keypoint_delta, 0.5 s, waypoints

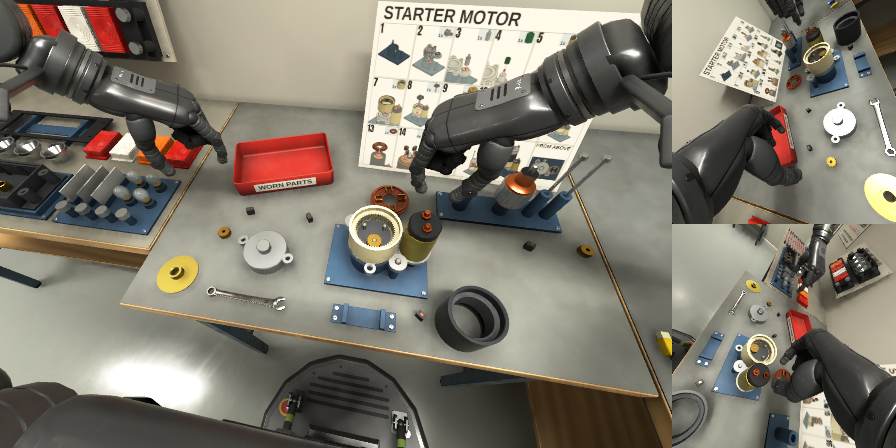R 122 255 216, -2 100 1, -93 -2 36, 14, tips 15 26 125, 15 68 126, 7 43 74, -10 40 66, -21 39 60. L -220 283 301, 2 100 1, -95 2 -30, 44, tips 15 -5 124, 15 -83 126, 6 -44 75, -10 -41 66, -22 -39 60. Base. Camera 1268, -2 84 54, 100 2 0

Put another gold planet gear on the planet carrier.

R615466528501501491500501508t500500500i500500500m500500499r500500499l500500500 L491602470519500509484500489t500486500i500513500m500500500r500500500l500500500 B500500500
